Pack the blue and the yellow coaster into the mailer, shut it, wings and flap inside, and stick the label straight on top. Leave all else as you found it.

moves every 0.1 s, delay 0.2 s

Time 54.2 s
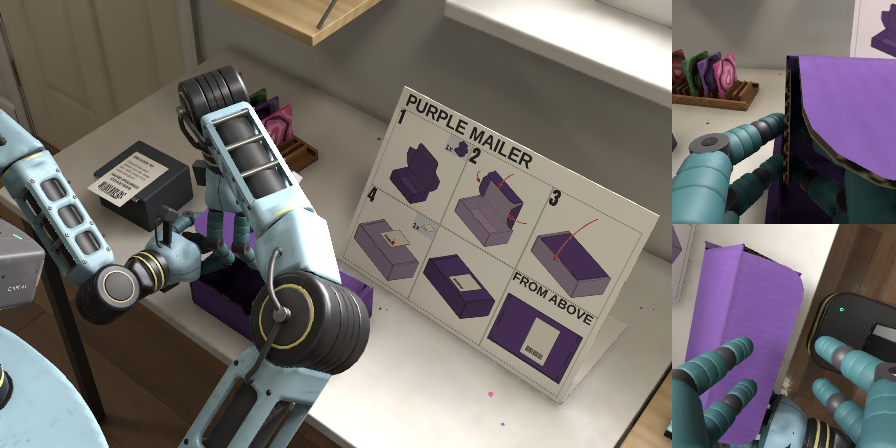C545 R473710453509599493460497408044t518470631i519530631m481531631r481470631e495671385 L458737483558523578581498441000t519508629i519496630m481495630r481507629e378679480

R505524518500513506500
R503523508
R501517502501503501500
hold
R500504499
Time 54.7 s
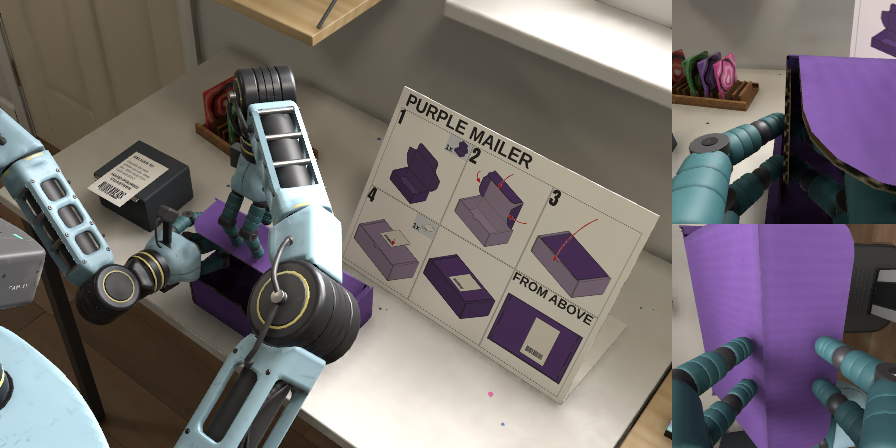C545 R476719464494599491439489422044t518470631i519530631m481531631r481470631e493680395 L457737483558523578581498441000t519508629i519496630m481495630r481507629e378679480

L500499500
Rm500499501r500499501
Lt500477486i500534473m500536470r500466474
Ri500499501 Lt500488494i500518489m500520488r500482490
Ri500499500 Lt500501500i500499500m500499500r500501500
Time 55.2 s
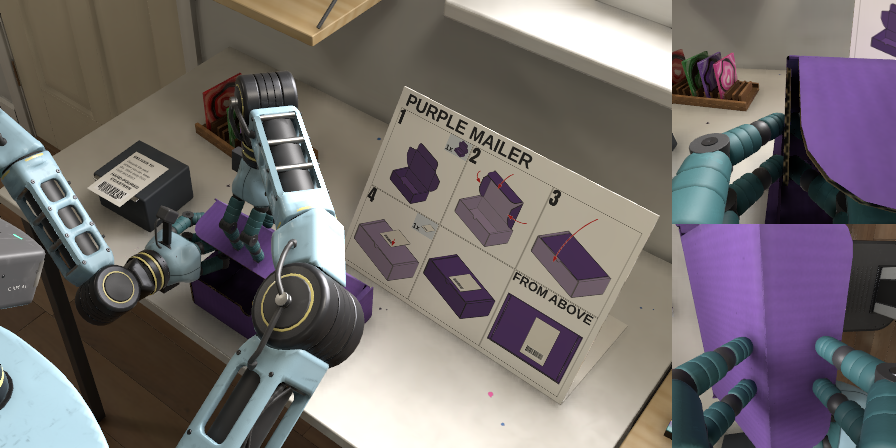C545 R476720464494599491438489422045t518470631i519531631m481531631r481470631e494680395 L457737483558523578581498441000t519508629i519496630m481495630r481507629e378679480

Rt500500501m500498500 Lt500502500i500498500m500498500r500502500
Lt500504500i500496500m500496500r500504500
L500499499t500512500i500485500m500486499r500513500
Rr500501500 Lt500526501i500469500m500471499r500525502
Rm500499499 Lt500533501i500464500m500462498r500534501
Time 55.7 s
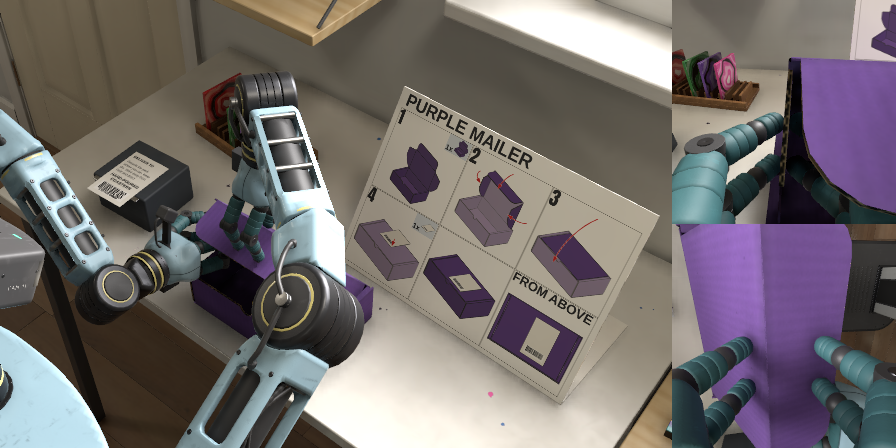C545 R476720464494599491438489422044t518470631i519530631m481530632r481469631e494680395 L457737484558523578581498441004t519512630i519492630m481490631r481511629e378679480

Lt500525501i500471500m500471500r500528501
Lt500514500m500484500
Rr500501500
Rt500500499
Li500499500
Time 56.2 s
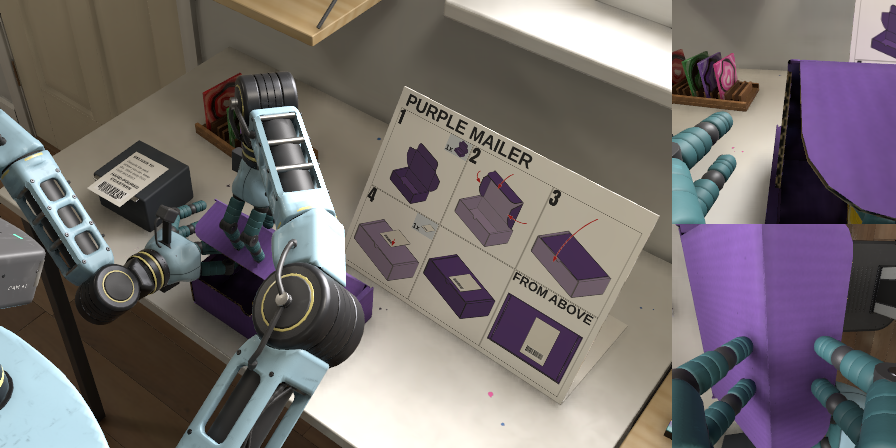C545 R476720464494599491438489422044t518470632i519530631m481530631r481470631e494680395 L457737484558523578581498441078t519547631i519453631m481453631r481547631e378679480

Rr500501500
L499499498
L494501493496499503500
L488503485490497508500
L481504475482494514500
Rr500501500 L476504467476492518500
Rt501500501 L471503465471491520500
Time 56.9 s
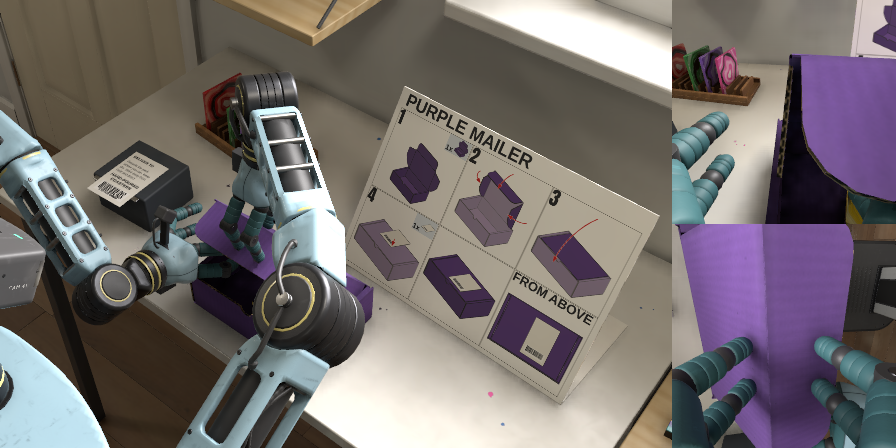C545 R476720464494599491438489422044t518470631i519530631m481530631r481470631e494680395 L456737482556528578581498442080t519548631i519452631m481452631r481548631e377679480

Rm500500501 L467502468468493521500
L461499488469499521500
Ri500500501 L455495517473508518500
R499501498 L458493545476514514500
R498502497502500498500t499500500 L469492561477516509500e418545502
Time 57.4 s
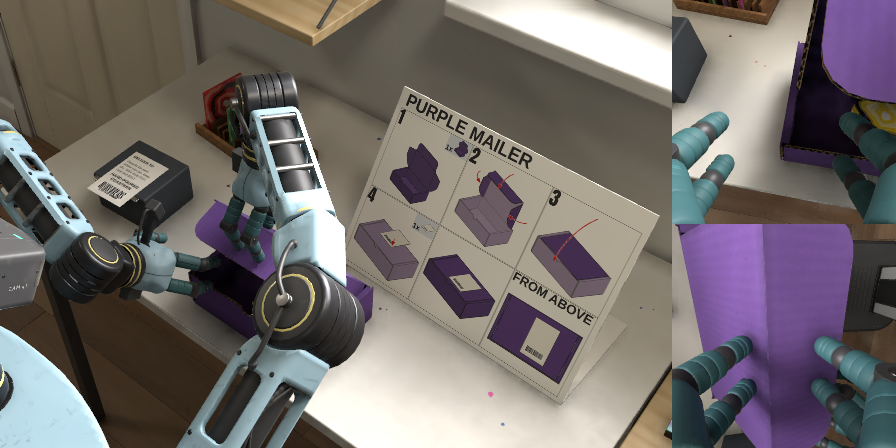C545 R476720464493599491439489422044t519470632i519530631m481530631r481470631e494680395 L443739469535570563587500451080t519548631i519452631m481452631r481548631e367678481

R497503496503500497500i500500499 L495489566478512505500e460527500
R497504495505500496500i500500499m500500499 L523484564480507502500
R498505494506499496500t500501499 L546479558483503501500
R497505494506499496500t500501499 L560475550486501500500
R497505494506500496500 L570477537489500500500
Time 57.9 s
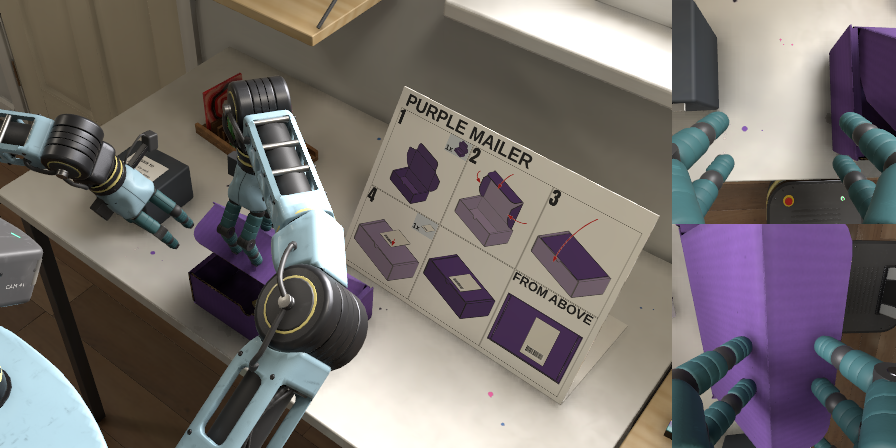C545 R475721463497600495438495422045t518469632i519530631m481530631r481470631e496678392 L436735495533591525576490436080t519548631i519452631m481452631r481548631e345691485

R496505494506500495500 L577484524492500500500
R497505494506500495500 L580497507495499500500
R497506494506500495500 L580512493496499500500
R497506495506500496500r500502499 L574526481497499500500
R497506495506500496500i500500501m500500501 L567537473497500501500
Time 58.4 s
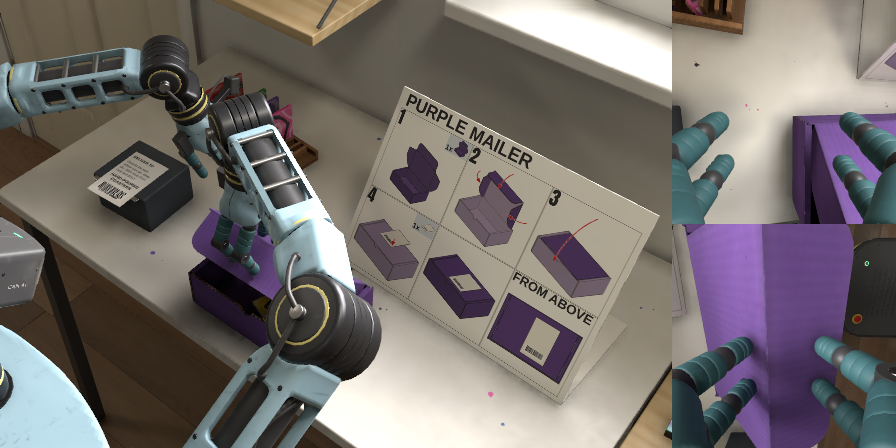C545 R474724461505600504439506421044t519470631i519530631m481530631r481470631e498676387 L466729508531595509577481439080t519548631i519452631m481452631r481548631e379689485

R498505496505500496500 L551542472e550518483
R498504497504500497500r500501500 L533544475499500500500e530515489
R498507497508500494500 L515537481e511513498
R498512497514500489500 L502526484e499507503
R499516498517499486500e501489484 L497515488e495504504
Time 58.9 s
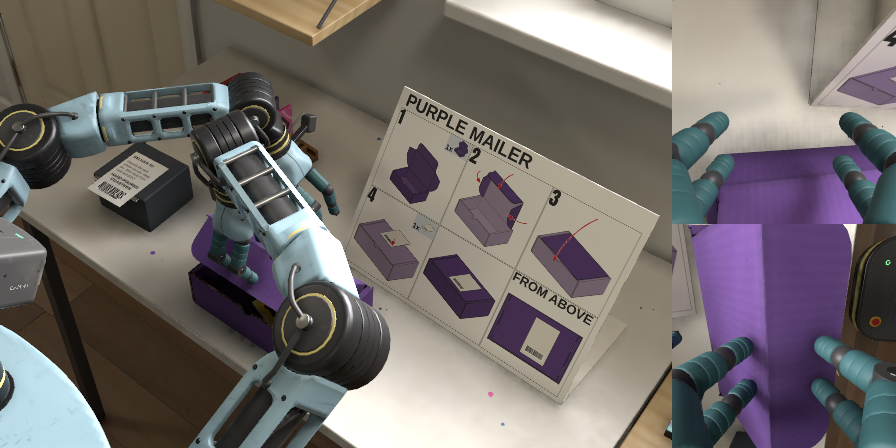C545 R473726460510599512439516422044t519470631i519530631m481530631r481470631e500675384 L489745499529595505577479440080t519548631i519452631m481452631r481548631e398696480

R500518500515499488500e499492489
R502518502510499493500 L498502497
R504517504505500497500r500499501
R504516504502500498500
R503515503502500498500r500499500
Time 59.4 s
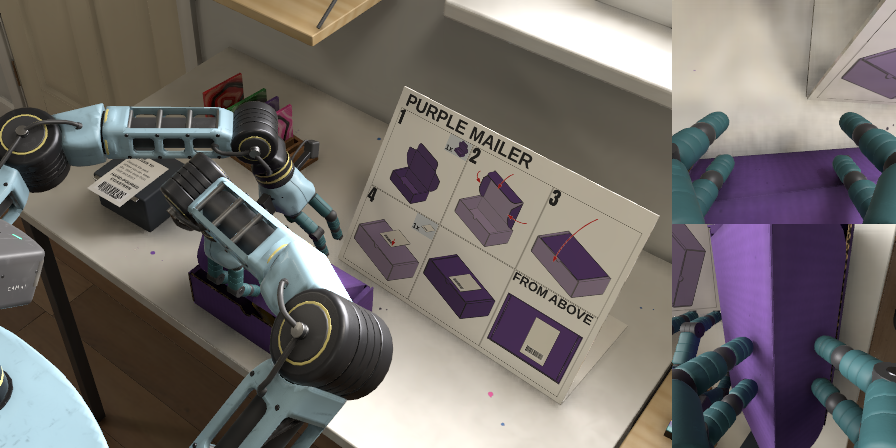C545 R473732461525592531444540427044t519470631i519530631m481530631r481471631e500672379 L489750496530595505577479440080t519548631i519452631m481452631r481548631e397696481

R501513501503500498500i500499500
R499512499503500498500
R498511497504500497500
R496511495504500497500i500498499m500499499
R496509495500500500500t500500501
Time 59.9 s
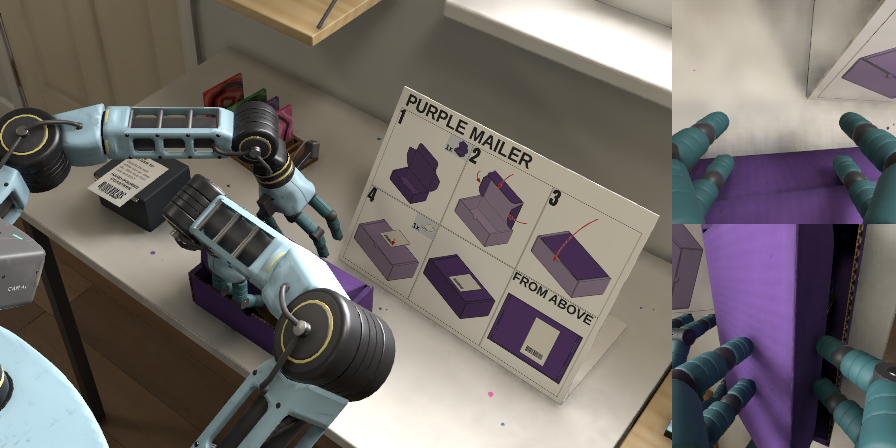C545 R474738461527590534445544429045t519470631i519531631m481531632r481470631e500673380 L489750496530595505577479439080t519548631i519452631m481452631r481548631e397697481

R496507495493500505500r500501500
R497505496491500507500t500502500i500496499m500497499r500503500
R498503498493500506500t500507499i500490499m500490499r500510499 Lm500499501
R499502499
Rm500492499r500510498
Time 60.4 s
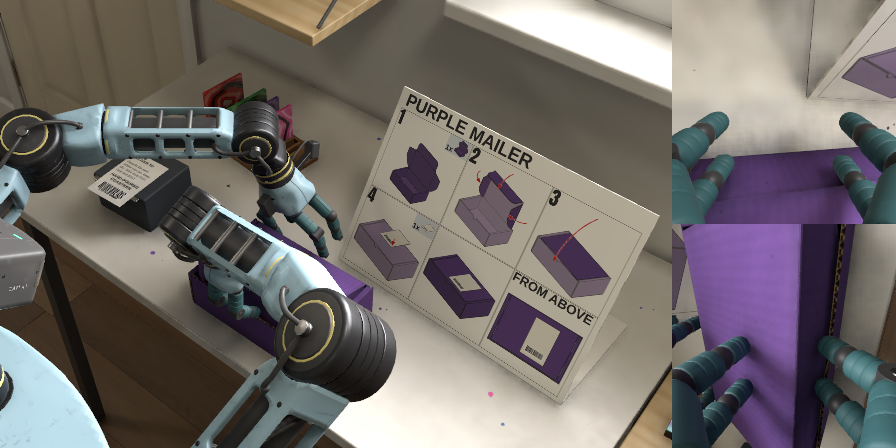C545 R473741459526591532444541428049t519468631i519533631m481532631r481467631e501673381 L489750496530595505577479439080t519548631i519452631m481452631r481548631e397697481

Ri500493499
Rt500506499 Lm500501500
R499501499497500502500t500504499i500496499m500496499r500506499 L499496501t500492500i500508500m500507500r500492500
R499502498492500506500t500501500i500499500m500499500r500501500 L496486507t500488500i500512500m500510500r500489500
R498503497486500510500t500498500i500502500m500502500r500498500 L492474514500498499500t500489500i500512500m500510500r500489500
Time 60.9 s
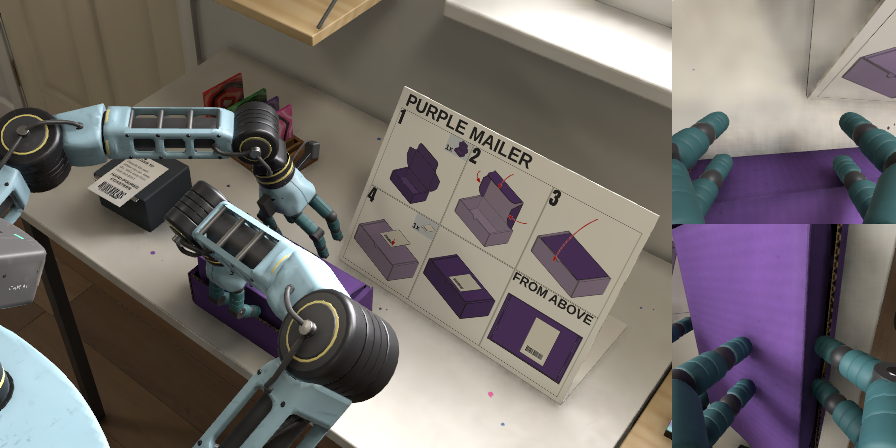C545 R473741459523593530443538427044t519470631i519530631m481529631r481469631e501674381 L489750496530595505577479439079t519548631i519452631m481451632r481548631e397696481

R499505498483500513500t500496500i500503500m500504500r500496500 L485464521500492496500t500489500i500512500m500511500r500489500
R499506499481500515500t500495500i500505500m500505500r500496500 L478461524499485492500t500495500i500505500m500511500r500495500
R500508500482500515500i500504500m500504500 L469466522498477488500t500495500i500505500m500504500r500495500
R500509501483500514500r500497500 L460475518498471485500i500503500m500505500r500496500
R501509501485500511500 L452483514497467484500t500495499i500508499m500506499r500492499
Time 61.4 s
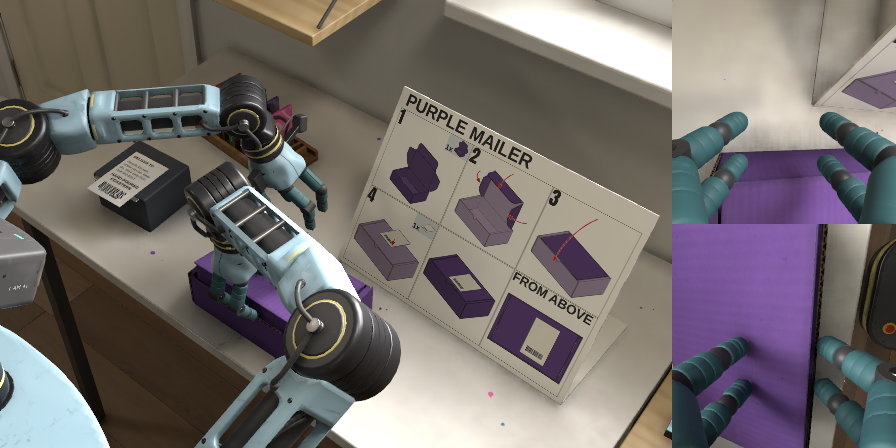C545 R472743459511599513439517422051t519466631i519533631m481533631r481466631e502679385 L485740502533594507580476446050t519533631i519467631m481465632r481534631e391693482

R500507501488500509500 L445487510497466483500t500499500i500501500m500502500r500498500
R500505500 L440491507497466483500i500501500m500501500
R500501499r500499501 L437494506497466483500i500498500e426502496
R500492499 L436498505496466483500i500499500r500501500
R508483499500500500500 L436500504496466483500
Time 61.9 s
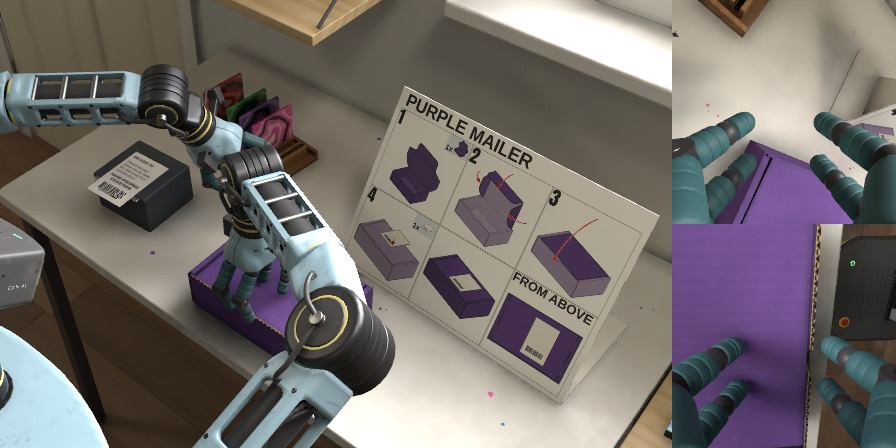C545 R472745459496600494438492422055t519463631i519535631m481535631r481464630e502685391 L462731509549583526587451492043t519530631i519471631m481470631r481530631e355689486

R529478500504500497500i500501500m500501500r500500501e505491488 L436501503496466483500
R552480500508500494500t500501500r500501500e512491478 L437502503497466483500
R570486500511500491500 L441504504496465483500
R577490501513500490500m500501500 L449505505496467484500
R580492501513500489500 L462504505497473488500
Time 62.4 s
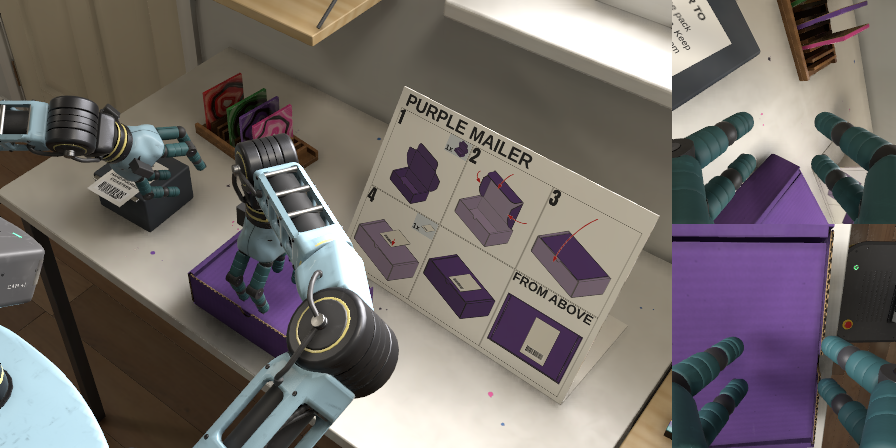C545 R480739459498600497438497421056t519463631i519535631m481535631r481463631e503683387 L437731511552572546567432530043t519530631i519470631m481470632r481530631e332697482

R575493501513500489500 L475503504498481492500
R561494500510500491500 L487501502499489496500
R543495500508500493500
R523497499
R510499499
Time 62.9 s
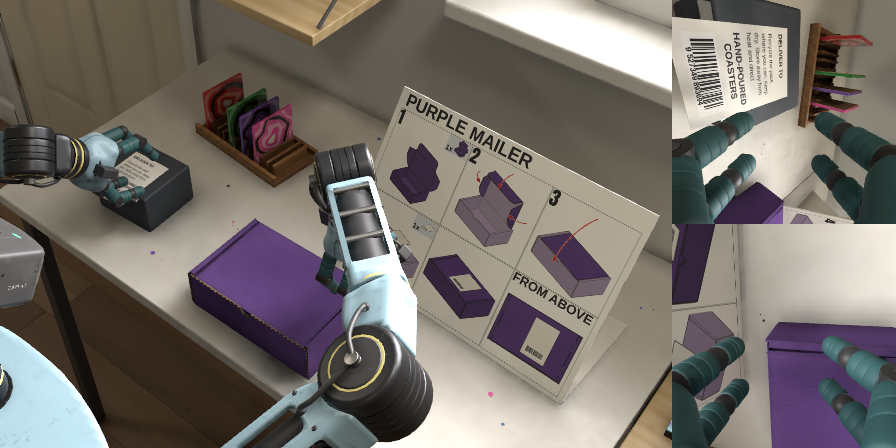C545 R512736461512598515440519423056t519464631i519536631m481536631r481464631e511684376 L421733513545565561538424553043t519530631i519470631m481470632r481530631e321707476

L499500499
hold
hold
B498501500
B490507500
B477516500
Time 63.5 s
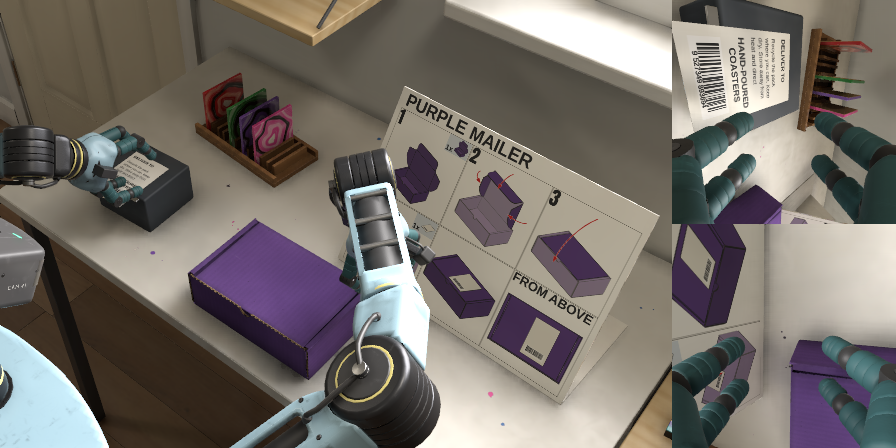C545 R518735461515597518440524423056t519464631i519536631m481536631r481464631e512684374 L421733513544566561538424554043t519530631i519470631m481470632r481530631e320707476

B466523500
B463525500
B468521500
B481512500
L505501501
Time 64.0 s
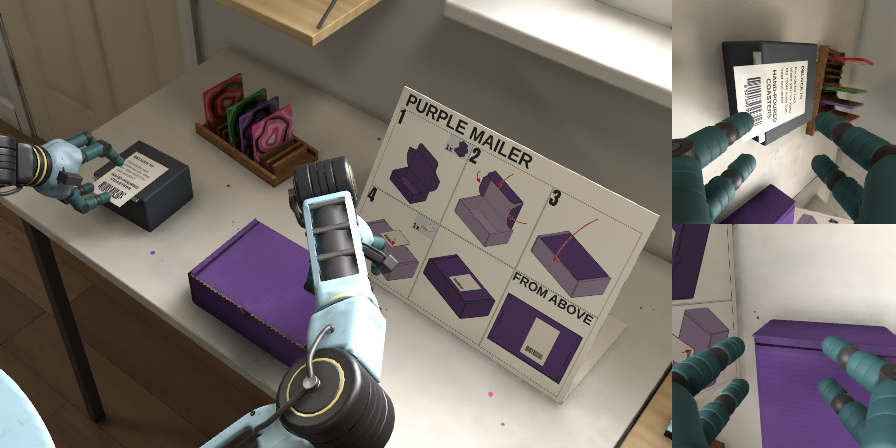C545 R501734455516597519440525424056t519464631i519536631m481536631r481464631e495684368 L403732508545565561537424553043t519530631i519470631m481470632r481530631e303707471

hold
R502501500
hold
hold
hold
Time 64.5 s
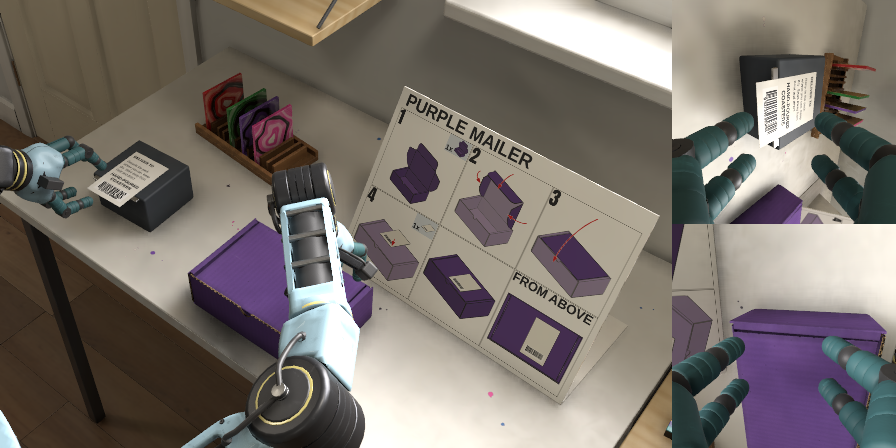C545 R499736455515597518440524423056t519464631i519536631m481536631r481464631e493684368 L402733507544566561538425554043t519530631i519470631m481470632r481530631e301707470

hold
hold
hold
L499501499
L500509499
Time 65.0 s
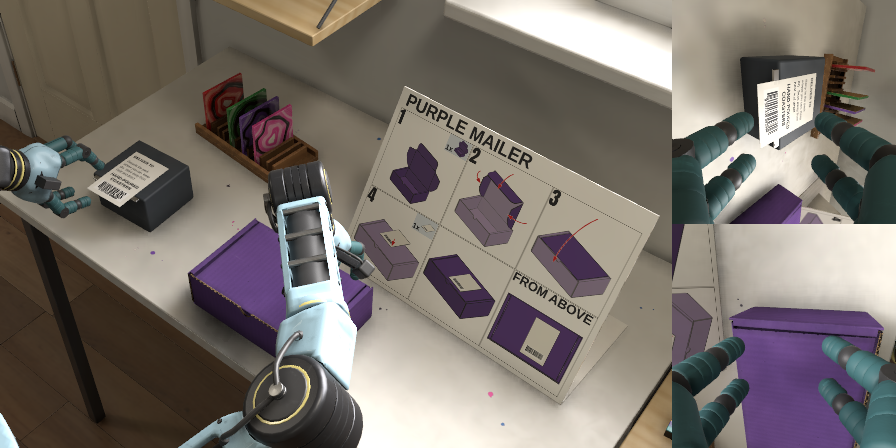C545 R499735455515597518440524423056t519464631i519536631m481536631r481464631e493684368 L401733507544566561538424554043t519530631i519470631m481470632r481530631e301707470

L501518498
L501525498
L500526498
L500519498
hold
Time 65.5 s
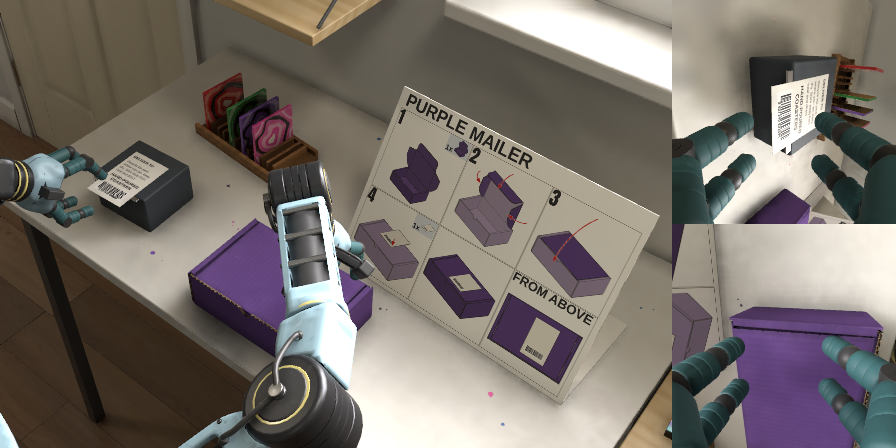C545 R499735455515597518440524423056t519464631i519536631m481536631r481464631e493684368 L401739507544566561538424554043t519530631i519470631m481470632r481530631e301708470

hold
hold
hold
R509500502t500505500i500495500m500495500r500505500 L503502504504500498500t500495500i500505500m500506500r500495500
R518500505 L506505508508500495500
R526500507t500505500i500495500m500495500r500505500 L509507510510500493500t500495500i500505500m500506500r500495500
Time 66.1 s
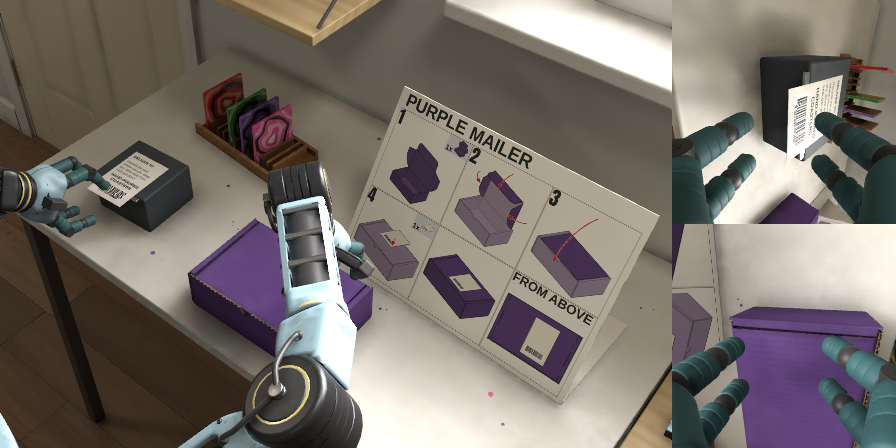C545 R499735455515597518440524423055t519464631i519536631m481536631r481464631e493684368 L401743507544565561538424553043t519530631i519470631m481470632r481530631e301709470

R526500507501500500500t500505500i500495500m500495500r500505500 L510508510511500492500t500494500i500505500m500506500r500494500
R519500504t500505500i500495500m500495500r500505500 L509508510511500493500t500494500i500505500m500506500r500494500
Rt500505500i500495500m500495500r500505500 L508507508510500493500t500494500i500505500m500506500r500494500
Rt500505500i500495500m500495500r500505500 L505504505t500494500i500505500m500506500r500494500
Rt500505500i500495500m500495500r500506500 Lt500494500i500505500m500506500r500494500
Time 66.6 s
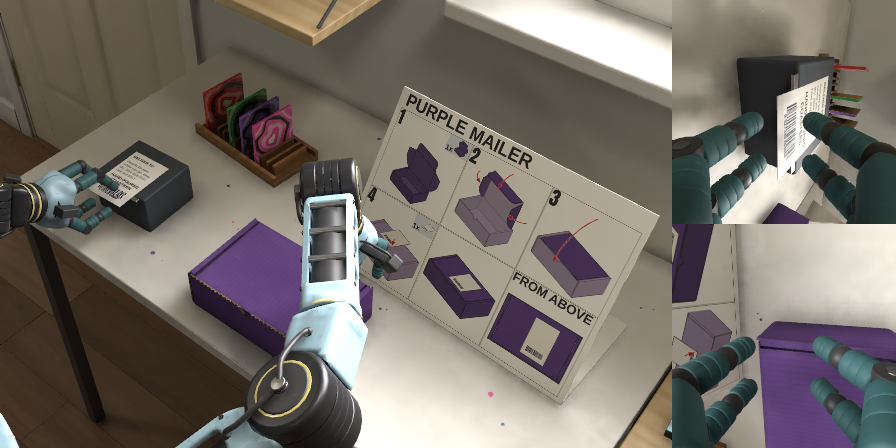C545 R508735458515597519440524424040t519472631i519528631m481528631r481471631e493687371 L405746512550551570530414542026t519520631i519478631m481479632r481522631e302711471

Rt500505500i500495500m500495500r500506500 Lt500494500i500505500m500506500r500494500
Rt500505500i500495500m500495500r500506500 Lt500494500i500505500m500506500r500494500
Rt500505500i500495500m500495500r500506500 L500500500t500494500i500505500m500506500r500494500
Rt500505500i500495500m500495500r500506500 Lt500494500i500505500m500506500r500494500
Rt500505500i500495500m500495500r500506500 Lt500494500i500505500m500506500r500494500
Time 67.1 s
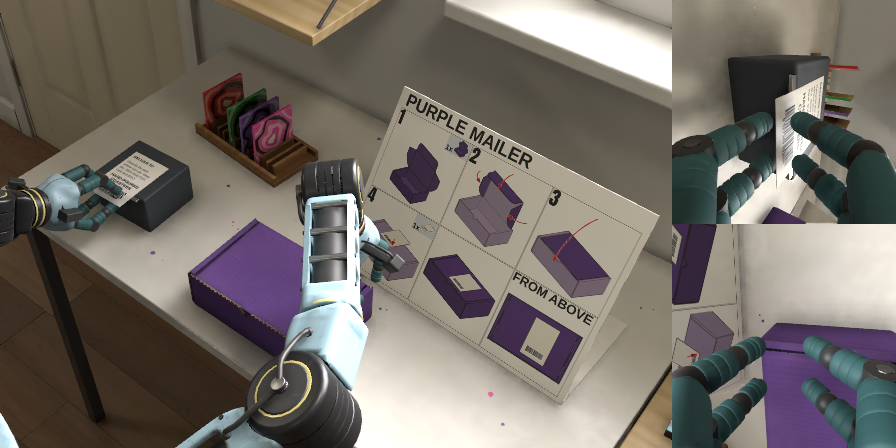C545 R508735458515597519440524424025t519480631i519521631m481521631r481479631e493687371 L406746513551547572527412538010t519511631i519485631m481487632r481513631e302711471

Rt500505500i500495500m500495500r500506500 L500499499i500505500m500506500r500494500
Rt500505500i500495500m500495500r500506500 Lt500499499i500505500
Rt500505500i500495500m500495500r500506500 L501498500i500505500m500503499r500499499
Rt500505500i500495500m500495500r500506500 L501491501t500487494i500515493m500518491r500483491
Rt500505500i500495500m500495500r500506500 L502482502t500477487i500528481m500532478r500468479
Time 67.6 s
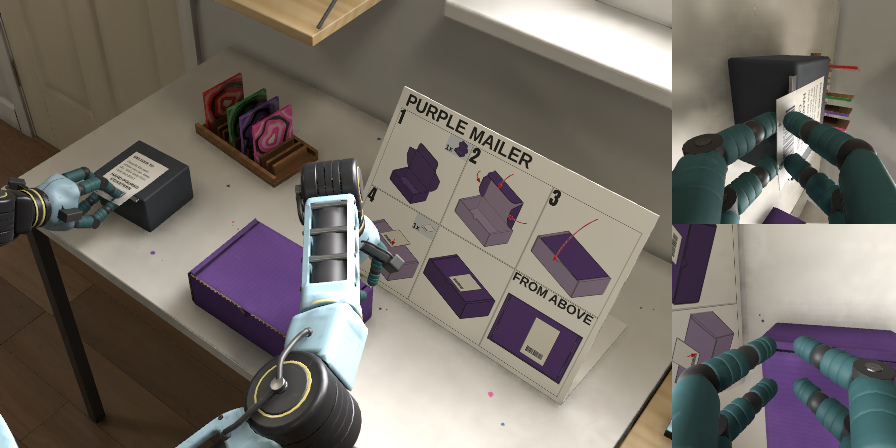C545 R508735458515597519440524424010t519488631i519514631m481514631r481488631e493687371 L406747513551547572527412538000t519507632i519491631m481492633r481508632e302711471

Rt500505500i500495500m500495500r500506500 L503472503t500470480i500537470m500540466r500460467
Rt500504500i500495500m500495500 L504465501
Ri500495500m500495500 L509458497
Rt500504498i500493497m500493497r500507497 L516457490t499473482
Rt500507497i500489495m500489495r500511495 L532467477501501500500
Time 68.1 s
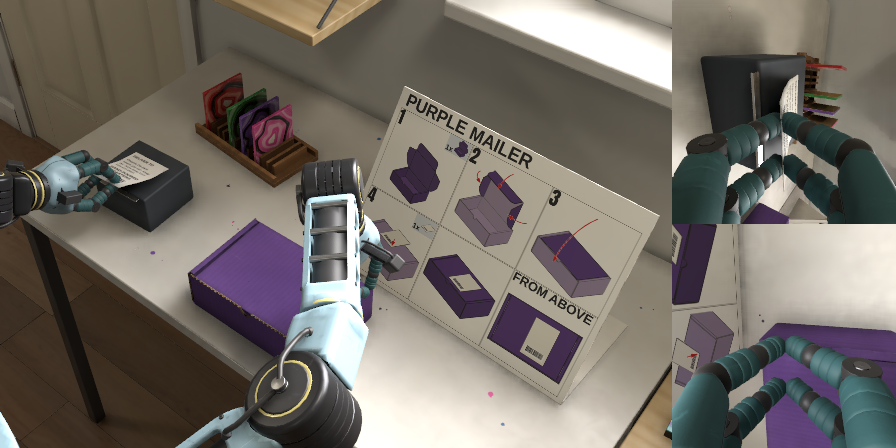C545 R508735458515597519440524424000t519494631i519508632m481508632r481494632e493687371 L408735514551547572527412538000t519504630i519494630m481495631r481505631e304708472

Rt500505498i500494497m500494497r500507497 L546479463
Rm500495498 L556490453e564461521
Rt500503499r500506497 L559493449500501499500e573461515
L559494449e577465508
Ri500495497 L559494448500502500500e578472501
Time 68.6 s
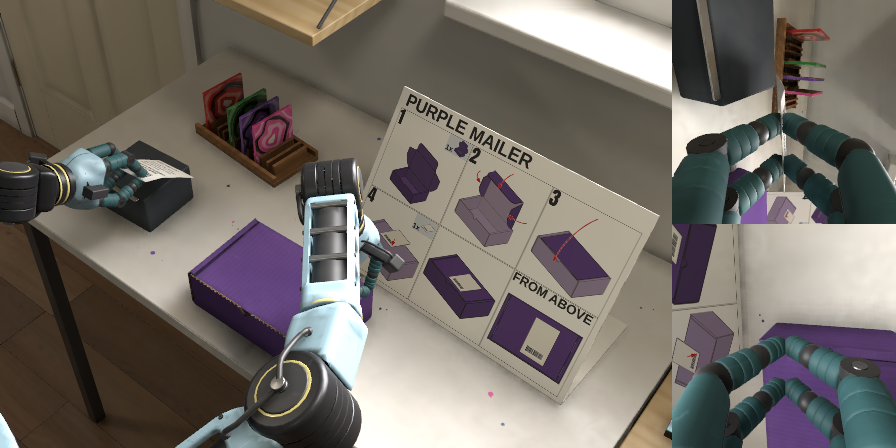C545 R508735458515597519440524424000t519495631i519507631m481507631r481495632e493687371 L424726502552547572528412538000t519504630i519494630m481495631r481505631e318698478

Rt500503498m500495497r500505497 L559496449500502500500e579478494
L559499448e578484488
Ri500495498m500496498 L558502449e576490482
L558505449500502499500e573496477
L558506449e570500471
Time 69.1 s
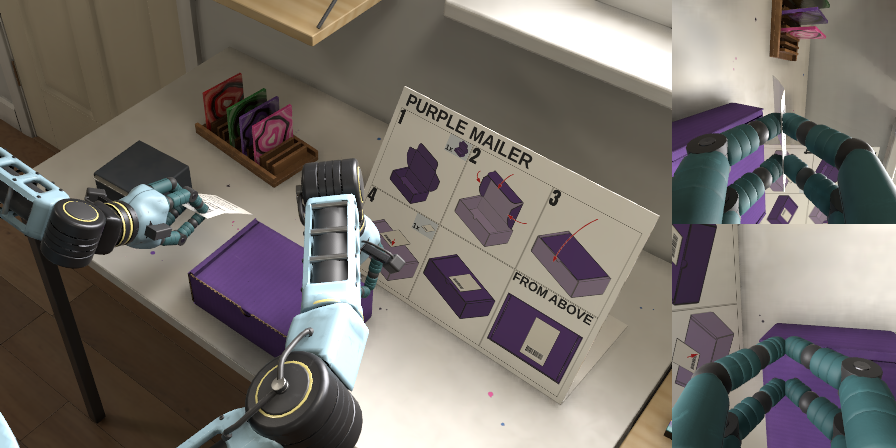C545 R508735458515597519440524424000t519495631i519507631m481507631r481495631e493687371 L450725481552547571528412538000t519504630i519494630m481495631r481505631e352685478

Rt500502499 L556506451
Rm500496498 L546505459500502500500
Rr500504498 L533504470
Ri500496498 L518501483
L507500493
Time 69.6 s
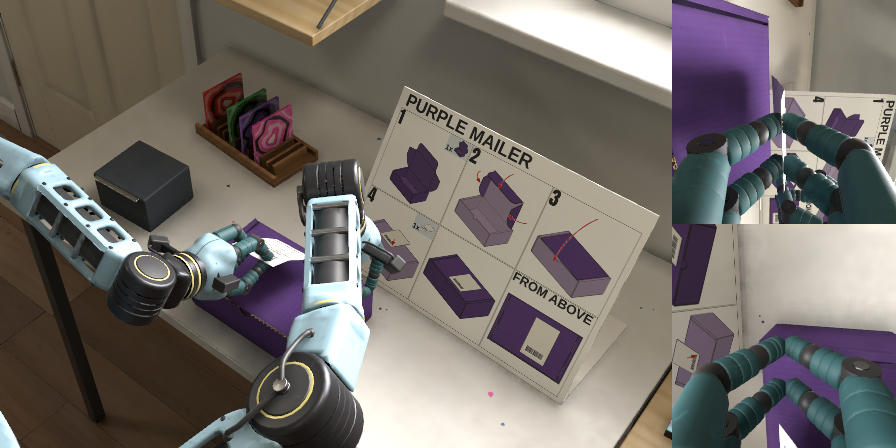C545 R508735457515597519440524424000t519494631i519507631m481508631r481495631e493687371 L475727460553547570529412537000t519504630i519494630m481495631r481505631e385685464

hold
L499499501500501499500
Rm500497498
hold
Rt500502499 Lt500474483i500536470
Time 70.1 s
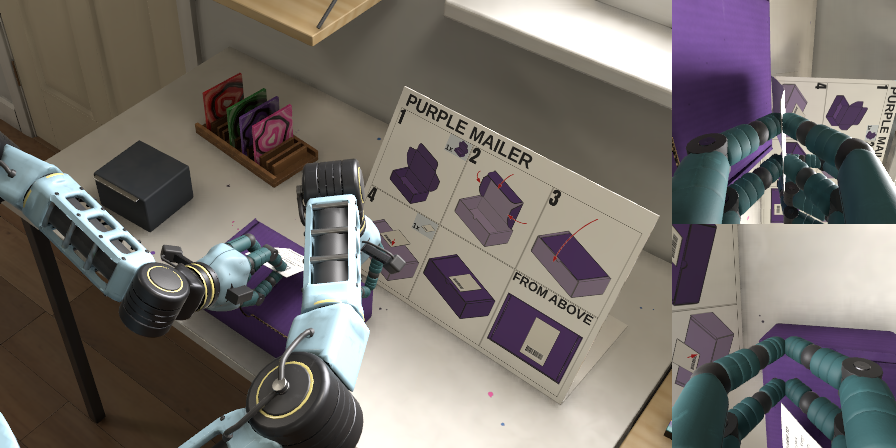C545 R508735458515597519440524424000t519495631i519507631m481507631r481495631e493687371 L477728458554547570529412537000t519504630i519494630m481495631r481505631e386686463

R499499500
R498499501 L498499501
hold
hold
hold
hold
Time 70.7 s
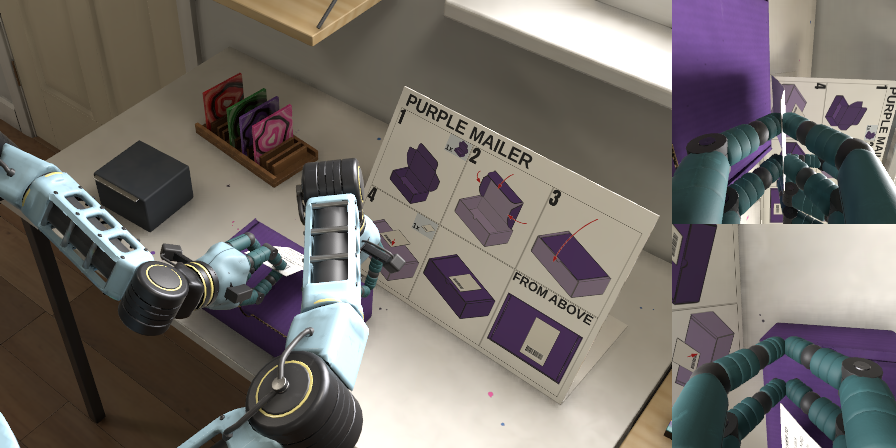C545 R508735458515597519440524424000t519494631i519507631m481508630r481495631e493687371 L477727458554547570529412537000t519504630i519494630m481495631r481505631e386686463

L500507501
R498499500 L501515502
R491500506 L501519502
R483501513i500497498 L500518500
R474502520 L498517498
R470503523r500503498 L497515496
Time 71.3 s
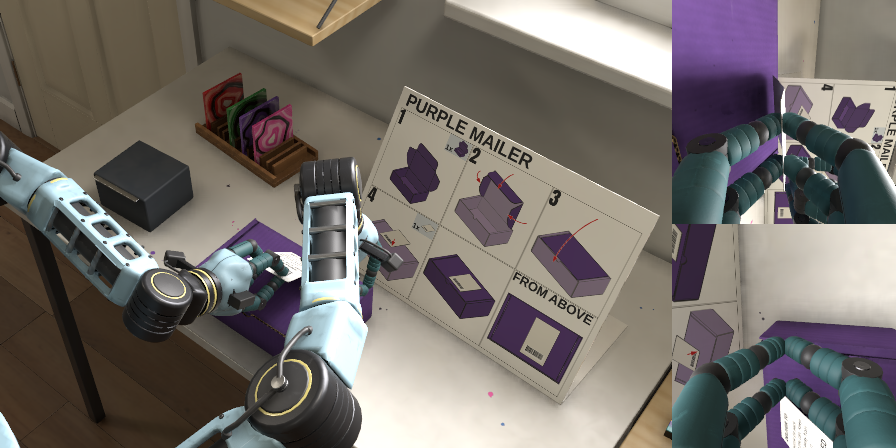C545 R507735459515597519440524424000t519494631i519507631m481508630r481495631e493687371 L478732459554547570529412537000t519504630i519494630m481495631r481505631e387688464

R468503524 L496515496
R469504524 L496514496
R473508521 L496513496
R478513517m500497499 L496511496
R484517512 L497508497
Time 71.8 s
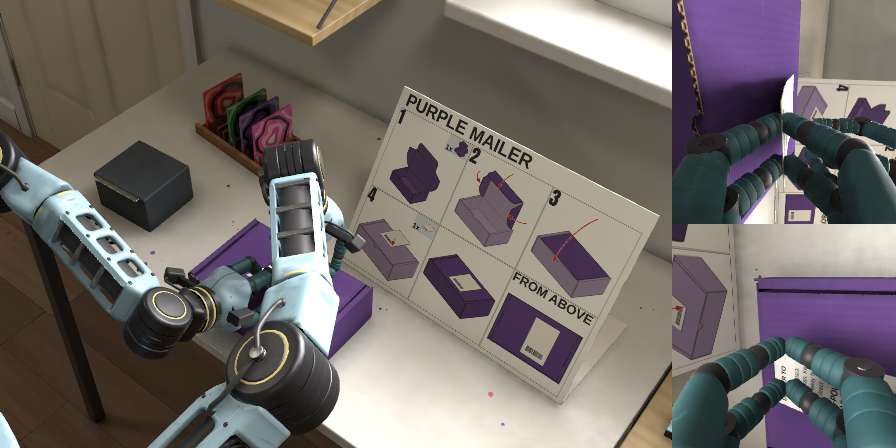C545 R495737469515597519440524424000t519495630i519508630m481508630r481495630e487687381 L477739458554547570529412537000t519504630i519494630m481495631r481505631e389691464

R488518508
R492516504
R496514501
R498511500
R499511499t500501499
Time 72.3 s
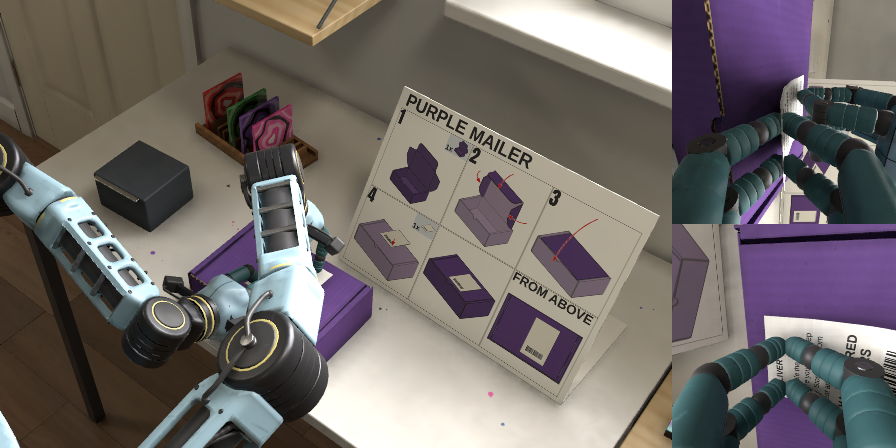C545 R489744473515597519440524424000t519495630i519507630m481508630r481495630e484690386 L476742457554547570529412537000t519504630i519494630m481495631r481505631e389692464

hold
hold
R501509501
hold
Ri500500501m500500501
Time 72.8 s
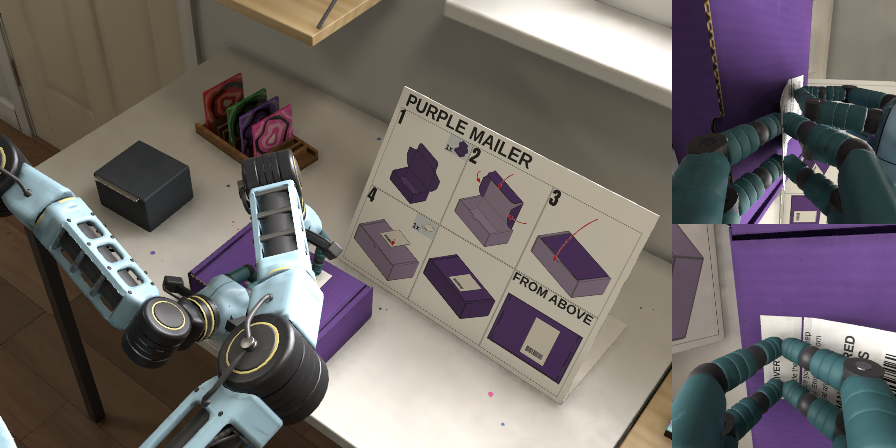C545 R489745473515597520440525424000t519493630i519505628m481505628r481493631e485691386 L476742457554547570529412537000t519504630i519494630m481495631r481505631e389692464

Rt500502499r500504498 Lt500480488i500529479m500531478r500469478
Lt500493496i500511494m500512494r500488494
Lt500501500i500499500m500499500r500501500
Rm500501501 Lt500503500i500497500m500497500r500503500
Ri500501501 Lt500505500i500496500m500495500r500505500
Lt500514500i500487500m500486499r500513500
Lt500512500m500486499r500511500
